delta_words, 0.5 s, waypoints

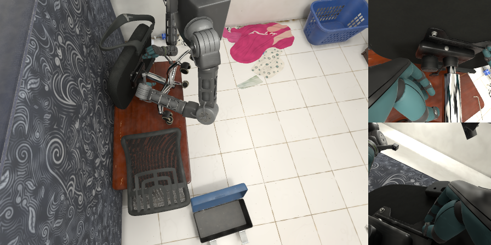R -248 1154 865, -91 7 -41, 2 -98 -21, 0, tips 14 37 124, 17 57 125, 7 45 63, -10 43 56. L -190 1173 676, 53 62 58, 82 -55 -17, 22, tips 15 -29 124, 21 -66 126, 4 -66 125, -12 -66 122. Base. Camera 1839, 1 94 34, 100 -1 0

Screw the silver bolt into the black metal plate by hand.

R left 2 down 2 near 1 tipnear 21 ccw 2 tipleft 8t503509497i502489496m500500500r500499500 L left 1t500500500i500500500m500500499r500501500 B500500500
